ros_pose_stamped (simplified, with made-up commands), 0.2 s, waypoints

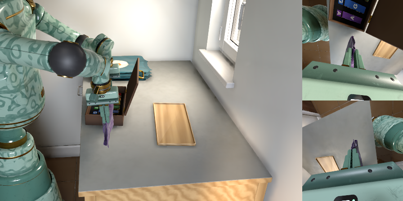R 395 -173 967, 11 -1 -99, -99 5 -11, 2. L 407 44 967, 10 -1 -100, 99 -4 10, 9. Base. Camera 396 -1256 1617, 13 88 -47, 99 -12 4
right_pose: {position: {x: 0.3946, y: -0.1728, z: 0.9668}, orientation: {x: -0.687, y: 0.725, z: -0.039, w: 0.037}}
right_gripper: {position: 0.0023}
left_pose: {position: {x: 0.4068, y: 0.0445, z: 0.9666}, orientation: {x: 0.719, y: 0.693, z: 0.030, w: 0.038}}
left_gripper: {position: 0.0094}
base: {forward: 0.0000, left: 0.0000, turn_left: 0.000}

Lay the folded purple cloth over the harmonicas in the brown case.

right_pose: {position: {x: 0.3951, y: -0.1729, z: 0.9666}, orientation: {x: -0.686, y: 0.725, z: -0.039, w: 0.037}}
right_gripper: {position: 0.0031}
left_pose: {position: {x: 0.4071, y: 0.0444, z: 0.9664}, orientation: {x: 0.719, y: 0.693, z: 0.030, w: 0.037}}
left_gripper: {position: 0.0075}
base: {forward: 0.0042, left: 0.0555, turn_left: -0.009}
